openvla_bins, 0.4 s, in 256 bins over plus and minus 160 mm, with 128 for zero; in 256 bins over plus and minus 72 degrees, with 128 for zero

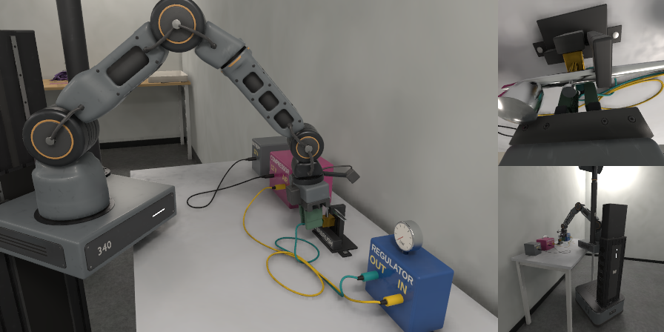R 142 124 883, 13 92 36, 29 31 -90, 13. Base. Camera 469, 0 -94 -33

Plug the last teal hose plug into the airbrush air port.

128 127 127 128 128 128 77 128 128 128
